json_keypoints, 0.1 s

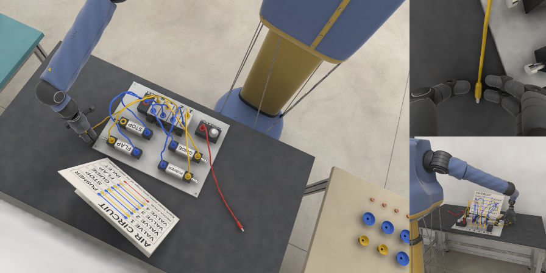R 829 -597 6, 0 0 -100, 32 95 0, 27, tips 0 -26 158, 15 23 160, -15 23 160. Base. Camera 977 -18 1251, -33 -9 -94, -53 84 10
{"arm": {"points": [828.9, -596.8, 126.0, 821.4, -618.6, 5.9, 836.4, -574.5, 6.1], "thumb": [0.0, -25.8, 158.4], "index": [15.2, 23.4, 160.1], "middle": [-15.2, 23.0, 160.0]}, "base": [0.0, 0.0, 0.000]}

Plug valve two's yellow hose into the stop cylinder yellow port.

{"arm": {"points": [829.2, -597.1, 121.9, 822.4, -617.3, 1.9, 836.3, -576.6, 1.9], "thumb": [0.0, -23.8, 157.4], "index": [15.2, 21.4, 159.1], "middle": [-15.2, 21.0, 159.0]}}
